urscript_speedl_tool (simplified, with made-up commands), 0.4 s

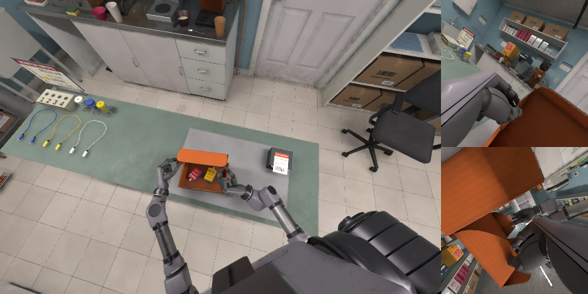R 13 682 152, -35 -38 86, -94 13 -32, 3, tips 13 35 124, 21 54 125, 5 53 127, -12 42 57, -28 39 52. L -203 677 186, 67 24 70, 69 16 -71, 4, tips 16 -38 125, 21 -58 126, 5 -55 125, -12 -43 56, -28 -40 51. Base. Camera 869, 0 93 36, 100 0 0

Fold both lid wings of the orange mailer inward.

right: speedl(in_tool([0.001, 0.014, 0.002, 0.00, 0.00, 0.00]), a=5)
right: rq_move(184)
right: set_thumb([0.002, -0.034, -0.002])
right: set_index([0.003, 0.035, 0.001])
right: set_middle([0.000, 0.045, 0.001])
right: set_ring([0.000, -0.002, 0.012])
right: set_little([0.000, -0.003, 0.011])
left: speedl(in_tool([0.000, 0.012, 0.003, 0.00, 0.00, 0.00]), a=5)
left: rq_move(191)
left: set_thumb([0.000, 0.037, -0.002])
left: set_index([0.003, -0.030, -0.001])
left: set_middle([0.000, -0.031, 0.001])
left: set_ring([0.000, 0.005, 0.015])
left: set_little([0.001, 0.003, 0.011])
set_base([0.000, 0.000, 0.000])
